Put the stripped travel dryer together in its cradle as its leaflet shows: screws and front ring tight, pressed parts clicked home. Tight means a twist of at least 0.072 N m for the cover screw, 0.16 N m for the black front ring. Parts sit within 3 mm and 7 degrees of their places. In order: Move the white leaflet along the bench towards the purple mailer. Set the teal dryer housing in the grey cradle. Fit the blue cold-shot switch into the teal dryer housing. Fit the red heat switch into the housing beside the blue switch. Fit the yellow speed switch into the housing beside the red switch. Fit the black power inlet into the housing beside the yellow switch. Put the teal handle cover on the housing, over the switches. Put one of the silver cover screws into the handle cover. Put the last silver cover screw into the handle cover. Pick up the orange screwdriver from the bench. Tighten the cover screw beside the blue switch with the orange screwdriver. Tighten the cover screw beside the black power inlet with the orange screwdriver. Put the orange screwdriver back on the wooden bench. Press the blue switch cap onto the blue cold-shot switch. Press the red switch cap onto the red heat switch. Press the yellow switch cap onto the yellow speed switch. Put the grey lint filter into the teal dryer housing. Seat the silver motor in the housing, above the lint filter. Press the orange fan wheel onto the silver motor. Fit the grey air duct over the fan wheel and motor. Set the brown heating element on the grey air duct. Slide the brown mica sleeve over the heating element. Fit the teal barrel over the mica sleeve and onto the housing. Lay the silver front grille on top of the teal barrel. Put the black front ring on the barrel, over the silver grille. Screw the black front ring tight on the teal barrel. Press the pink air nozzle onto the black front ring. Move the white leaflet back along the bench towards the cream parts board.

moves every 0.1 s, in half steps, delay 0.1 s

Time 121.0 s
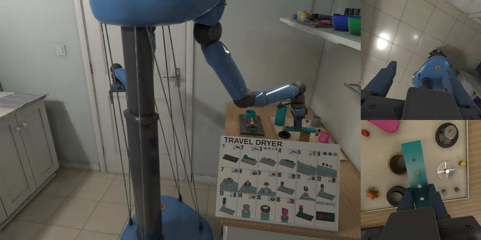C524 R653650567517598499489500401031e567598540 L392651668500600500600500508094e444611610

R438486574500434500500
R436490574500424500500
R438494570500422500500
R442498568500422500500
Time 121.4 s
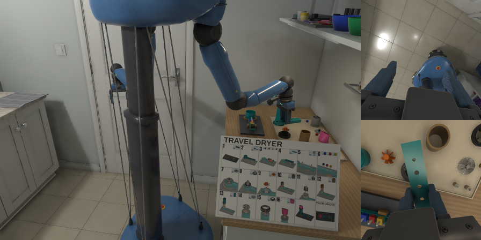C524 R639647584516598507541500409031e559602543 L392651668500600500600500508094e444611610

R442504566500422500500
R440508568502422500500
R436512572502424502500
R434516574500430502500
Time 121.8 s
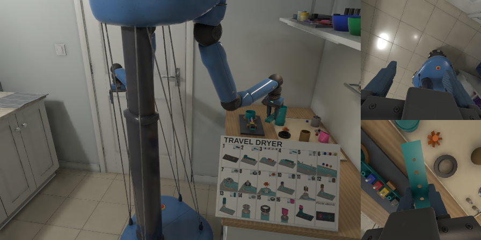C524 R628648597511598514581500442031e555603545 L392651668500600500600500508094e444611610

R442520564500446500500
R454524550502464500500
R472530530502480500500
R486532512500492500500
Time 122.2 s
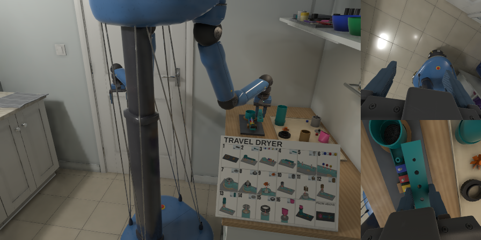C524 R614653612503598518598500482031e552603549 L392652668500600500600500508094e444611610

R496520502
R500506500
hold
hold
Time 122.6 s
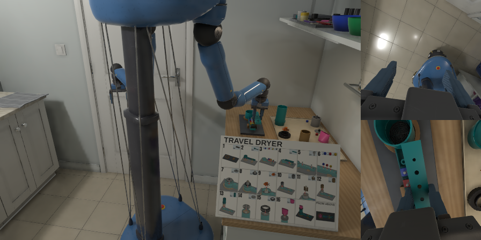C524 R613657613503598518599500484031e552603549 L392651668500600500600500508094e444611610

R484498502
R472500504
R472504502
R480508502
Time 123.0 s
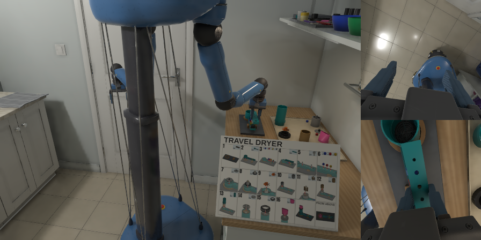C524 R609657613503598517599500484031e549604548 L392651668500600500600500508094e444611610

R488512502
R494514502
R498512502
R500508502
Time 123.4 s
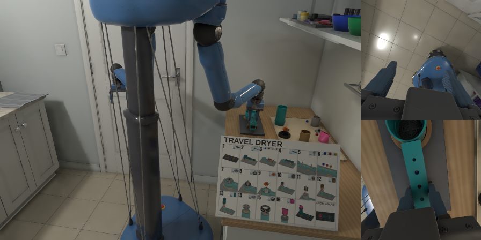C524 R607660614503598517599500484031e548604548 L392651668500600500600500508094e444611610

R500504500
hold
hold
R500500500
hold
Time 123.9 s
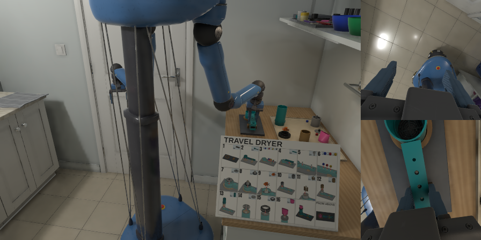C524 R607661614503598517599500484031e548604548 L392651668500600500600500508094e444611610

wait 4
R498500500
R498502500
R500504500
R500504500
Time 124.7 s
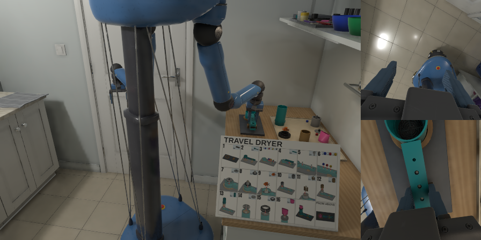C524 R607662614503598517599500484031e548604548 L392651668500600500600500508094e444611610

R500504500
R500504500
R500504498
hold
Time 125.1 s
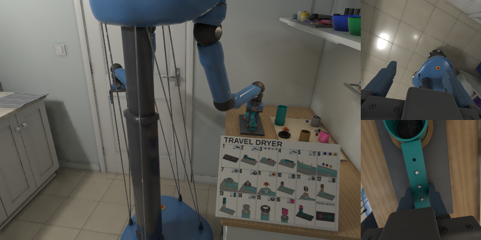C524 R607663614503598517599500484031e548604548 L392651668500600500600500508094e444611610

R500500500
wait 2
R500504500
R500510500
R500508498
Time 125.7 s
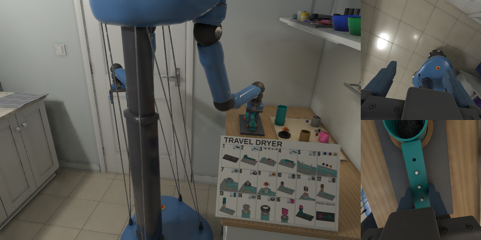C524 R607664614503598517599500484031e548604548 L392651668500600500600500508094e444611610

R500504498500500500510
R500502500500500500508
hold
hold
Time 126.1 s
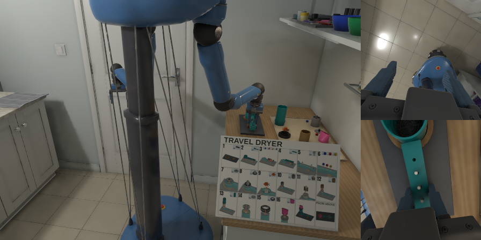C524 R607664614503598517599500484031e548604548 L392651668500600500600500508094e444611610

hold
hold
hold
hold
R500476498
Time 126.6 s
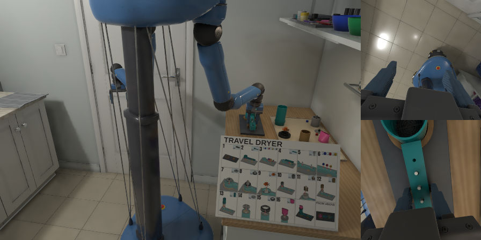C524 R607665614503598517599500484039e548604548 L392651668500600500600500508094e444611610

R502456496
R508452484500502500500
R518458468498508500486
R534472440496518502500
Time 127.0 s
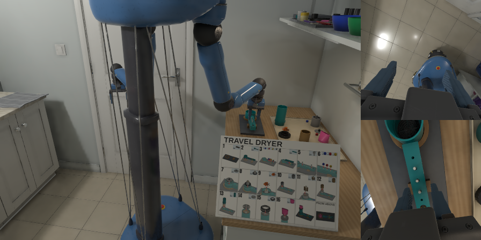C524 R608656611503598517598500482039e548605547 L392652668500600500600500508094e444611610

R550486412494530502500
R558498394492542504500
R562504386490550504500
R564510384488554506500
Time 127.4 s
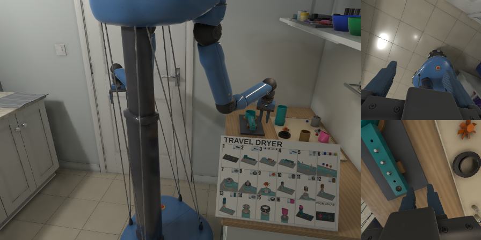C524 R619653591504599512590501457025e550605542 L392651668500600500600500508094e444611610

R562516384488554508500
R560524388490552506500
R556530396492546506500
R548530412494532504500
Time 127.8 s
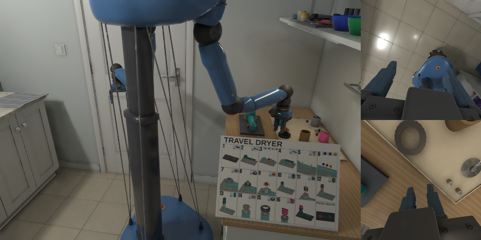C524 R634659564501600502563501423025e558603535 L392651668500600500600500508094e444611610

R538528430496520502500
R524522454498512502500
R512516476498506500500
R506508490
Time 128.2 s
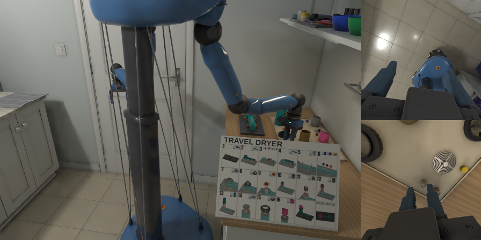C524 R640664552500600501555501416025e563602533 L392651667500600500600500508094e444611610

hold
hold
hold
R500512500
R500524500
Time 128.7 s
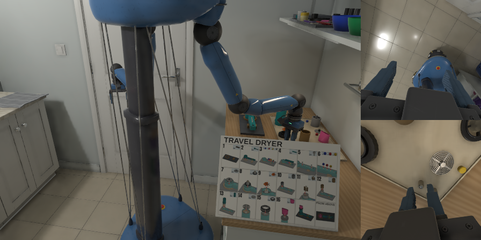C524 R640665552500600500555500416025e563602533 L392651668500600500600500508094e444611610

R500522502
R500512502
R500506500
hold
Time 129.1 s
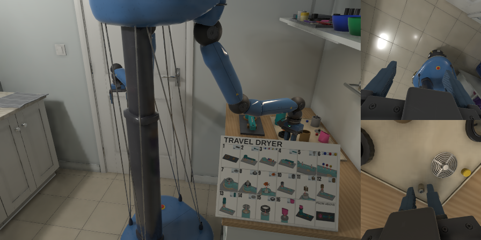C524 R640669552500600500555500416025e563601533 L392651668500600500600500508094e444611610

hold
R500498500500502500475
hold
R500500500500500500500
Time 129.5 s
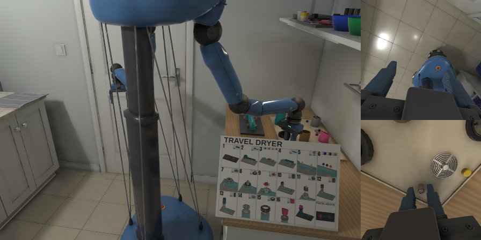C524 R640669552500600500554500416025e563601533 L392651668500600500600500508094e444611610

hold
hold
hold
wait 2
R500478500
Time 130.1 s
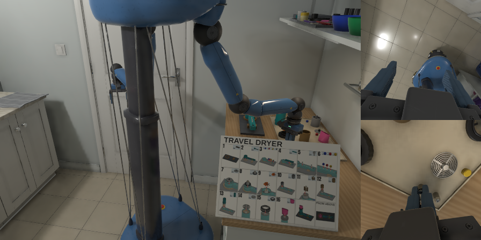C524 R640669552500600500554500416008e563601533 L392651668500600500600500508094e444611610

R498456504
R490450518500498500500
R484454538500494500500
R472458570500488502500
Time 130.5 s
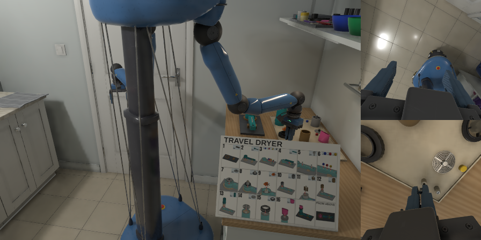C524 R639660555501600500555500417008e562602533 L392651668500600500600500508094e444611610

R462464596500484502500
R456472612500478500500
R454476616500472500500
R452482618502468500500
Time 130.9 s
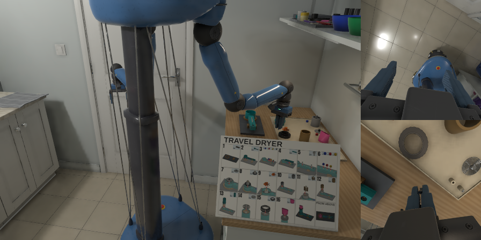C524 R631653577500600500567500425008e560602540 L392651668500600500600500508094e444611610

R452486618502468500500
R452494618502468502500
R452500618502470502500
R452506616500472500500
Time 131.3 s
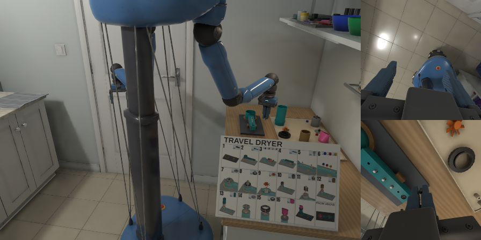C524 R619651606500600500584500446008e558598554 L392651668500600500600500508094e444611610

R456512610500476500500
R464518590502484500500
R472522568502490500500
R484524540
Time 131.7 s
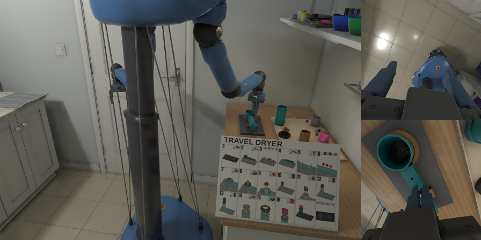C524 R610655627500600500591500458008e559592566 L392652668500600500600500508094e444611610

R494522516502498500500
R498514504
hold
hold
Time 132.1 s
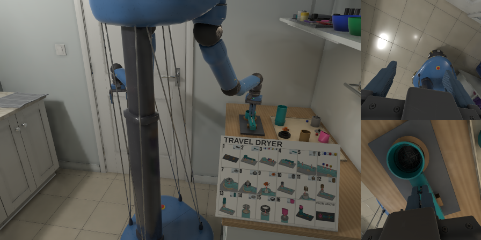C524 R609658629500600501591500459008e559591567 L392651668500600500600500508094e444611610

hold
R500502500
R500506500
R502506500
R502504500
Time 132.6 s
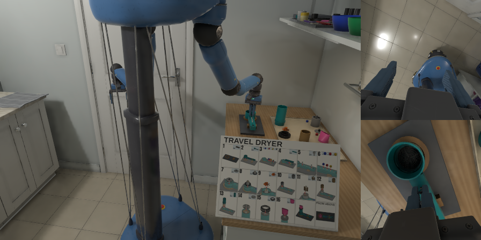C524 R609659629500600500591500459008e559591567 L392651668500600500600500508094e444611610

R500504500
hold
R498504500
R500506498
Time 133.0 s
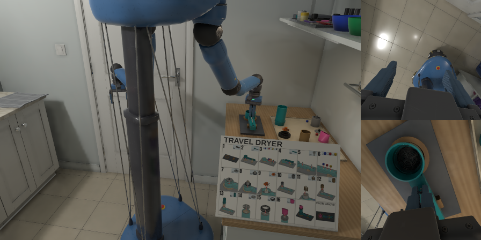C524 R609659629500600501591500459008e559591568 L392651668500600500600500508094e444611610

hold
R500500500
hold
hold
R500504500
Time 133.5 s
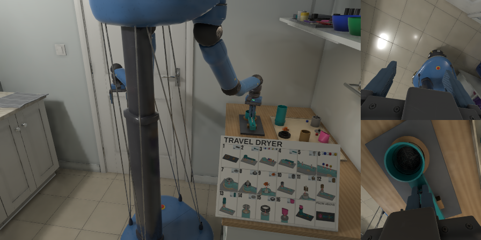C524 R609660629500600501591500459008e559591568 L392651668500600500600500508094e444611610

R500508500500500500510
R500504500500500500508
hold
hold
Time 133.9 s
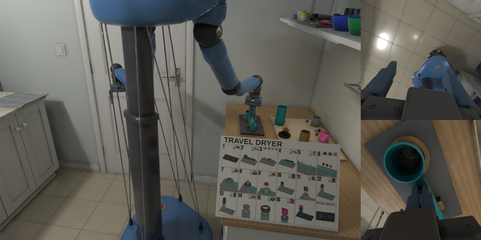C524 R609661629500600500591500459014e559591568 L392651668500600500600500508094e444611610

hold
hold
hold
hold
R500480496
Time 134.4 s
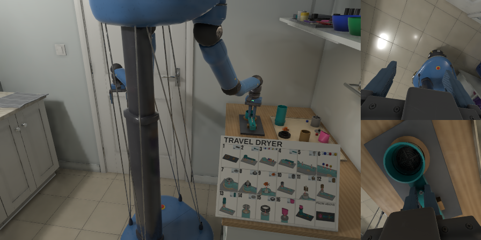C524 R609661629500600500591500459016e559591568 L392651668500600500600500508094e444611610

R502462492500502500500
R510460472500504500500
R518468446500508500509
R528480414500518500500
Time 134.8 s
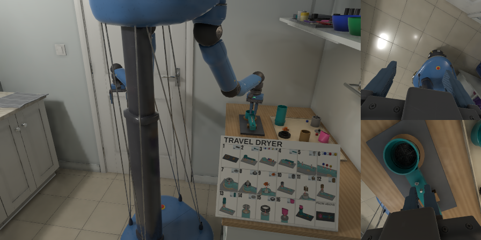C524 R611654625500600501590500457016e559593565 L392652668500600500600500508094e444611610

R538488390500526500500
R542494378498534500500
R542498376498538502500
R542504376498542502500
